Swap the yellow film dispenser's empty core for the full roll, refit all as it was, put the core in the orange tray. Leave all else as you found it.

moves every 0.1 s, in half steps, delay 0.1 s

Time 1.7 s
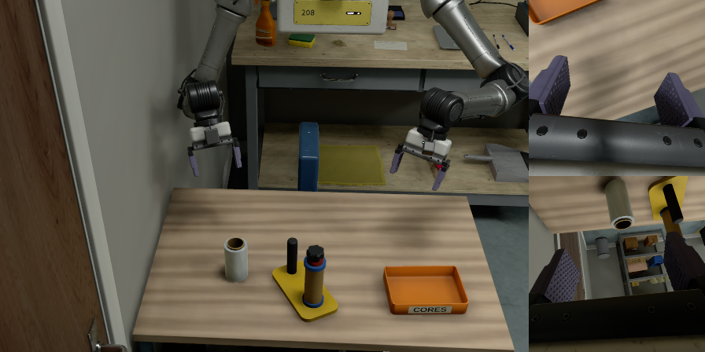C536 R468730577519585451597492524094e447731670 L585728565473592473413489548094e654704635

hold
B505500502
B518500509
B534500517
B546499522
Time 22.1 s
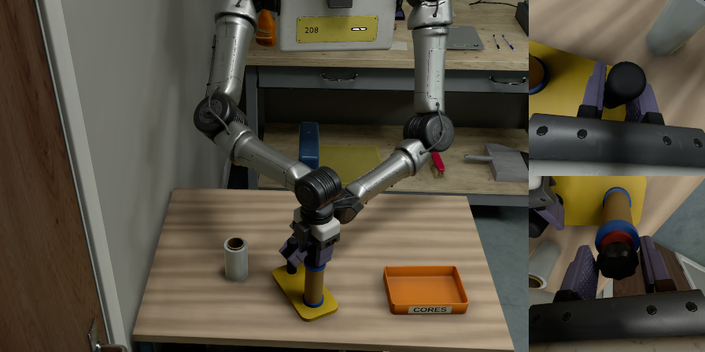C536 R525746519500600500554500416047e472698581 L510770541430551450442500581024e603727616

R500500500500612500500
R500500500500610500487
R500500500500604500500
R500500500500592500500
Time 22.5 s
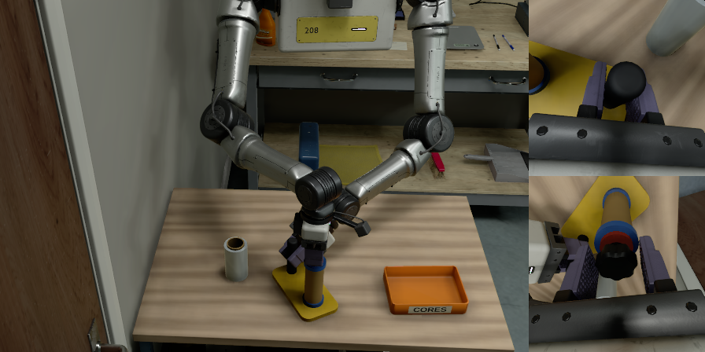C536 R525746519500600500465500406046e476703585 L510770541430551450442500581024e603727616

R500500500500556500500
R500500497500520500493
hold
R500500497500492500500
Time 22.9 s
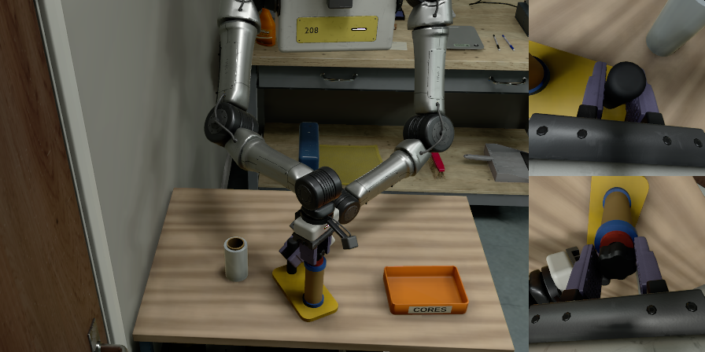C536 R525746519500600500435500424037e477705585 L510770541430551450442500581024e603727616

R500500497500460500500
R499500498500424500500
R499500498500400500500
R500500497500390500500
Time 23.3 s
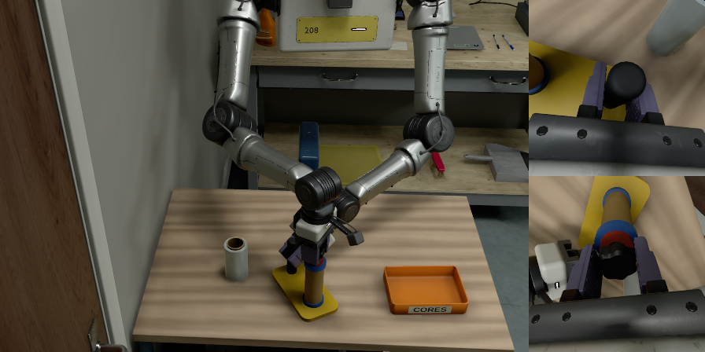C536 R525746519500600500467500406037e475702584 L510770541430551450442500581024e603727616

R502500499500388500500
R500498500500388500500
R500498500500386500500
R500498500500388500500e491484491
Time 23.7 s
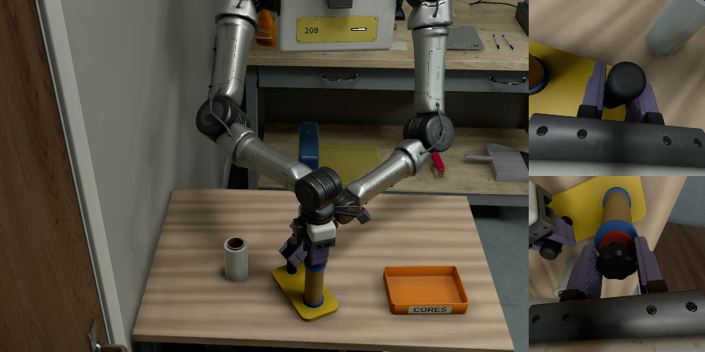C536 R525746519500600500538500408037e472698582 L510770541430551450442500581024e603727616

R500498500500388500500
R500498500500388500500
R498498501500388500500
R498498501500388500500
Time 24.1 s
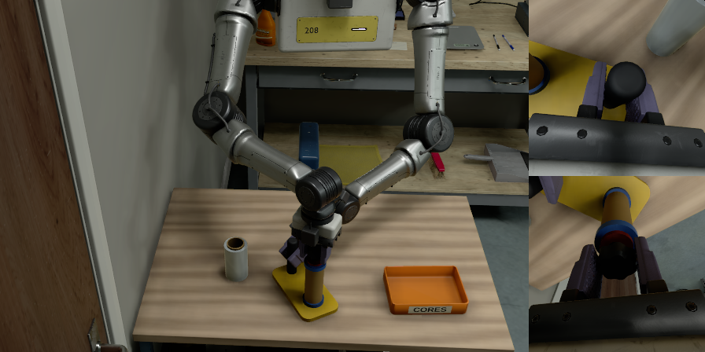C536 R525746519500600500594500466037e471694579 L510770541430551450442500581024e603727616

R498498501500388500500
R498498501500388500500
R498498501500388500500
R497498502500388500500
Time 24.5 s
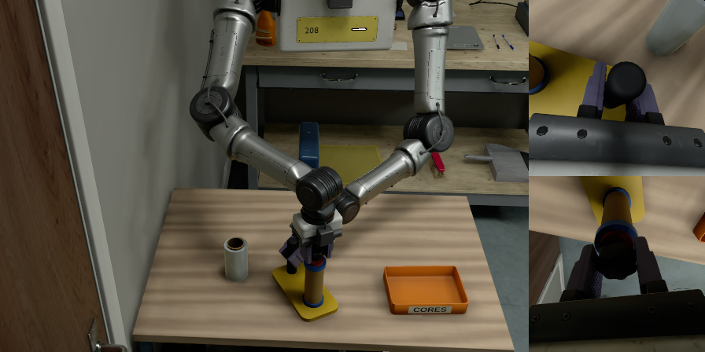C536 R525746519500600500588500547037e469690577 L510770541430551450442500581024e603727616

R497496502500388500500
R497496502500388500500
R498498501500388500500
R497498500500386500500e498490497
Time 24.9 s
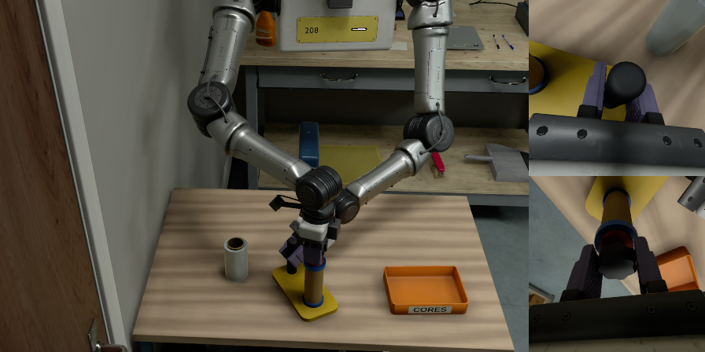C536 R525746519500600500525500597037e468686576 L510770541430551450442500581024e603727616

R497496500500388500500
R497496500500388500500
R497496500500388500500
R497496500500388500500
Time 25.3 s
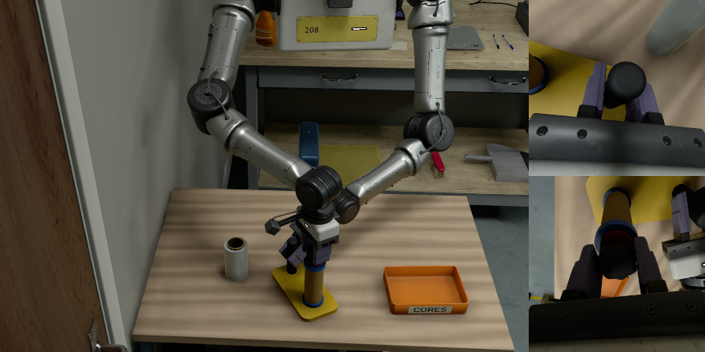C536 R525746519500600500436500577037e467683575 L510770541430552450442500581024e603727616

R499496498500388500500
R499496498500388500500
R499494498500388500500
R499494498500388500500
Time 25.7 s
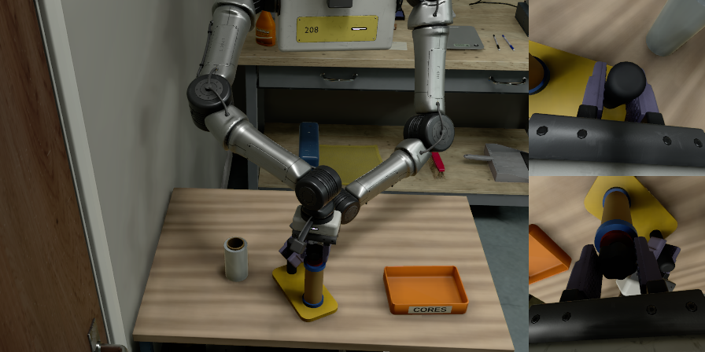C536 R525746519500600500401500515037e467681574 L510770541430552450442500582024e603727616

R500494497500394500500
R500494497500408500500
R502494499500444500500
hold
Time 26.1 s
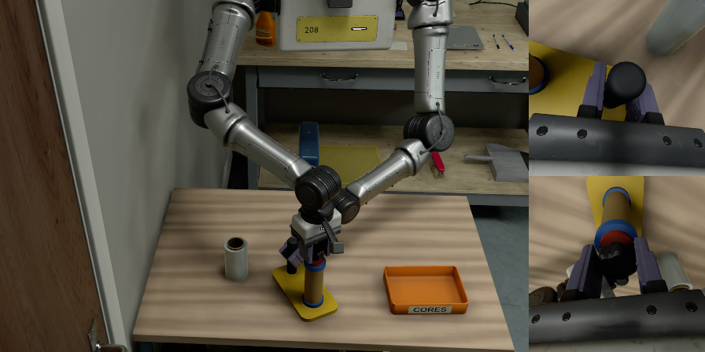C536 R525746519500600500419500442037e467679573 L510770541430551450442500581024e603727616

hold
hold
R500500500500500500500
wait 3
R499500498500500500510
hold
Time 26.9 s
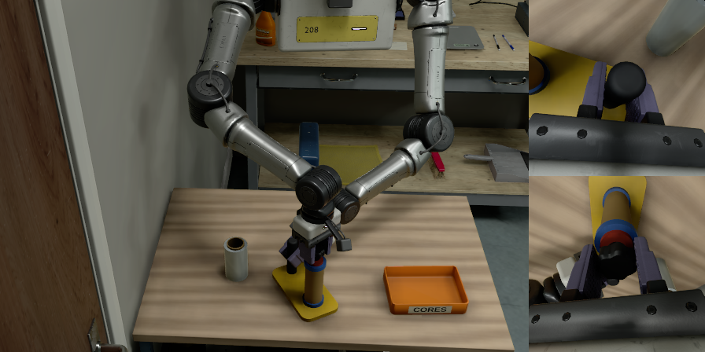C536 R525746519500600500424500435037e467678573 L510770541430551450442500581024e603727616

hold
hold
R501500502500514500500
R501498502500550500500
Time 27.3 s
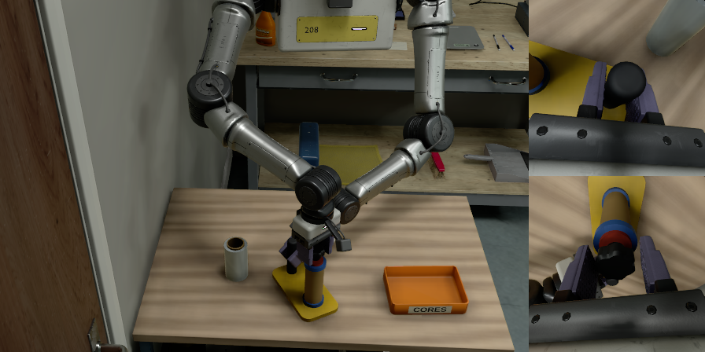C536 R525746519500600500421500438047e467678573 L510770541430551450442500581024e603727616

R500496500500584500500
R499498498500602500500
R500500500500608500500
R500500500500612500500
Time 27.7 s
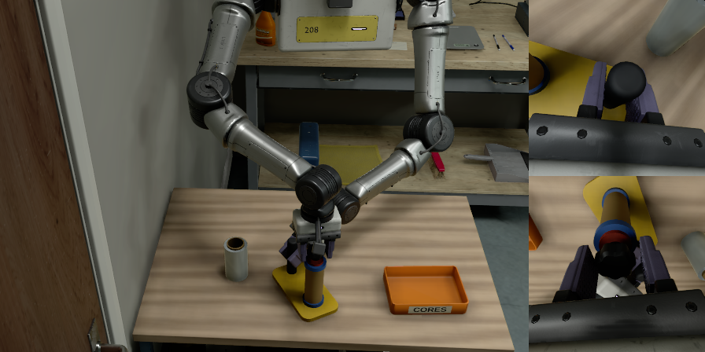C536 R525745519500600500400500493047e467679573 L510770541430551450442500581024e603727616

R500500500500612500500
R500500500500612500500
R500500500500612500500
R502500499500612500500
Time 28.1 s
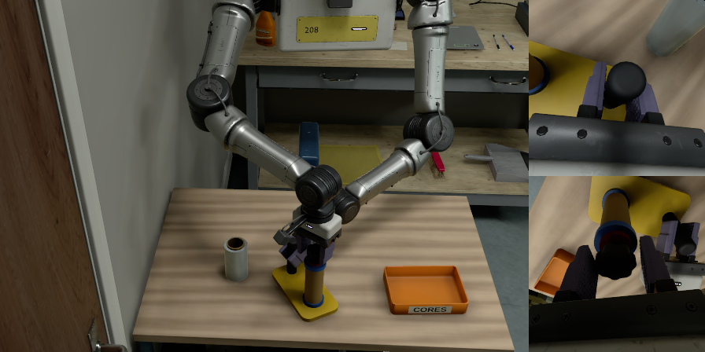C536 R525745519500600500428500569047e467681574 L510770541430551450442500581024e603727616

R500500500500612500500
R500500500500612500500
R500500500500612500500e501520509
R502500499500614500500
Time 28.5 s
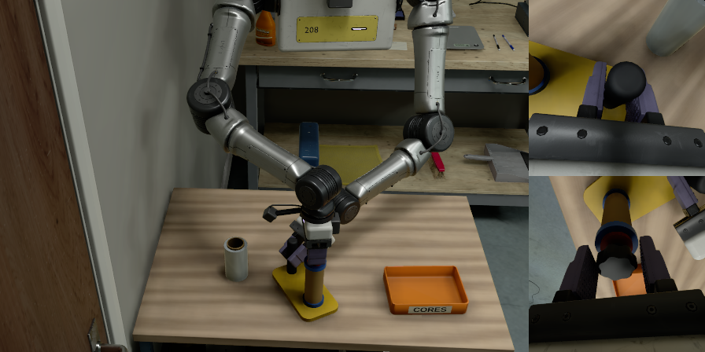C536 R525745519500600500503500600047e467684575 L510770541430551450442500581024e603727616

R500502500500614500500
R499500498498612501500
R500500500498612501500
R500500500500612500500
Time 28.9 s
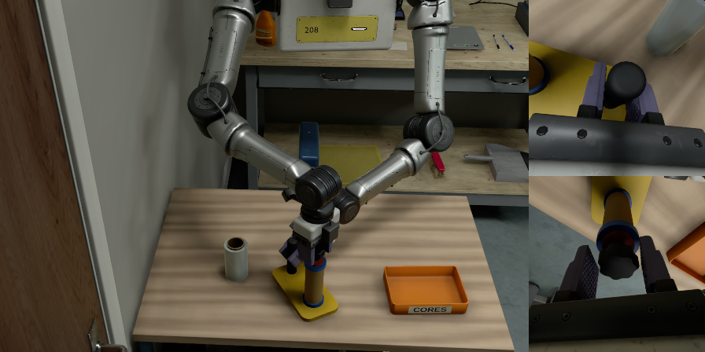C536 R525745519500600500576500565047e468688577 L510770541430551450442500581024e603727616

R500500500500612500500
R500500500500610500500
R501502502500612500500
R502500499500612500500
